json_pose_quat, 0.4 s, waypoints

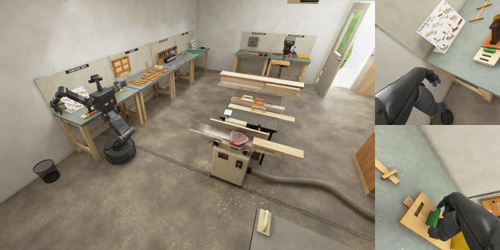R 501 -665 900, 0 -30 -95, 100 -1 0, 34, tips 15 13 124, 15 80 125, 6 44 74, -10 40 66, -21 39 59. L 344 430 1066, 0 0 -100, -87 49 0, 48, tips 15 -15 124, 24 -78 125, 6 -78 125, -10 -40 66, -21 -39 60. Base. Camera -2044 1401 2289, 36 -72 -59, -90 -44 -1
{"right": {"position": [0.501, -0.665, 0.900], "rotation": [0.107, 0.702, 0.696, -0.107], "gripper": 0.034, "thumb": [0.015, 0.013, 0.124], "index": [0.015, 0.080, 0.125], "middle": [0.006, 0.044, 0.074], "ring": [-0.010, 0.040, 0.066], "little": [-0.021, 0.039, 0.059]}, "left": {"position": [0.344, 0.430, 1.066], "rotation": [0.001, -0.507, 0.862, 0.002], "gripper": 0.048, "thumb": [0.015, -0.015, 0.124], "index": [0.024, -0.078, 0.125], "middle": [0.006, -0.078, 0.125], "ring": [-0.010, -0.040, 0.066], "little": [-0.021, -0.039, 0.060]}, "base": [0.000, 0.000, 0.000]}

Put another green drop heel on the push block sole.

{"right": {"gripper": 0.018, "thumb": [0.015, 0.017, 0.124], "index": [0.015, 0.073, 0.125], "middle": [0.006, 0.044, 0.071], "ring": [-0.010, 0.040, 0.063], "little": [-0.021, 0.039, 0.057]}, "left": {"rotation": [0.000, -0.507, 0.862, 0.001], "middle": [0.006, -0.079, 0.125], "ring": [-0.010, -0.040, 0.065], "little": [-0.021, -0.039, 0.059]}}
